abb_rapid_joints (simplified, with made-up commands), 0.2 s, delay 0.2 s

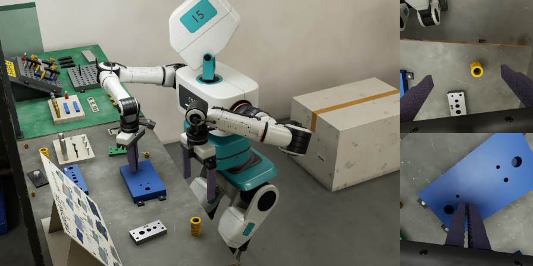R joints 103 16 -93 99 -78 89 -41, 405 -14 902, 0 0 -100, 83 55 0, 6. L joints 149 70 -123 114 116 -104 41, 351 351 1018, 0 0 -100, 0 100 0, 128. Torso joints 272. Base. Camera 1066 1481 1994, -47 -73 -51, -84 55 -2
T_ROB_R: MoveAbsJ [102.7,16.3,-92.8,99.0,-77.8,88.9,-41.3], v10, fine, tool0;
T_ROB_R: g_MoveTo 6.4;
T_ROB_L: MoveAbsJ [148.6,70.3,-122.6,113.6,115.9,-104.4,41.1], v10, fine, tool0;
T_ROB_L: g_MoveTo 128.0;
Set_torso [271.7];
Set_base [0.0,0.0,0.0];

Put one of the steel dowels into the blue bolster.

T_ROB_R: MoveAbsJ [102.6,16.3,-92.9,99.1,-77.9,88.8,-41.3], v10, fine, tool0;
T_ROB_R: g_MoveTo 18.4;
